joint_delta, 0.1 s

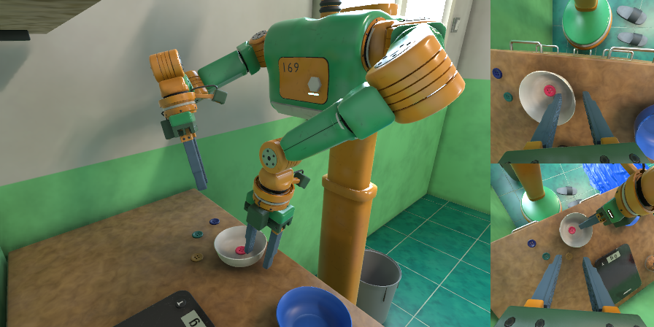R joints 61 27 -55 98 -103 99 -89, 363 -49 167, -6 29 -96, 51 83 22, 38. L joints 85 30 -126 108 -111 43 -83, 316 68 33, 5 -21 -98, -17 96 -22, 38. Torso joints 848. Camera 600 415 415, -55 -74 -38, -79 61 -3

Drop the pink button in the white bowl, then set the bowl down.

L525517504528515514497500
